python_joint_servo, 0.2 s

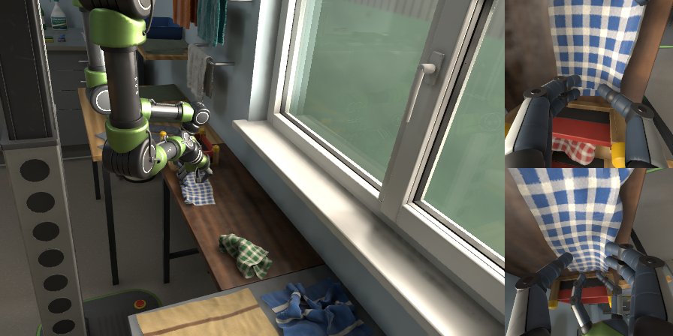R joints -53 -3 80 -37 -41 -89, 369 141 47, 6 44 -90, -99 13 0, 47, tips 0 -33 146, 12 31 146, -12 31 147. L joints 5 -5 86 -6 -109 -13, 386 254 38, 18 -2 -98, -98 12 -18, 25, tips 0 22 145, 12 -20 147, -12 -20 147. Torso joints 779. Base. Camera -38 -1076 822, 41 77 -48, 90 -42 10
right.servo_j([-0.929, -0.055, 1.390, -0.651, -0.717, -1.549])
right.gripper.move(0.047)
right.move_thumb(0.000, -0.033, 0.146)
right.move_index(0.012, 0.031, 0.146)
right.move_middle(-0.012, 0.031, 0.147)
left.servo_j([0.087, -0.093, 1.500, -0.108, -1.907, -0.220])
left.gripper.move(0.025)
left.move_thumb(0.000, 0.022, 0.145)
left.move_index(0.012, -0.020, 0.147)
left.move_middle(-0.012, -0.020, 0.147)
torso.move(0.779)
base.move(0.000, 0.000, 0.000)

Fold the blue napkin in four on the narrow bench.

right.servo_j([-0.908, -0.050, 1.373, -0.612, -0.663, -1.521])
left.servo_j([0.082, -0.075, 1.476, -0.123, -1.919, -0.233])
left.move_thumb(0.000, 0.021, 0.145)
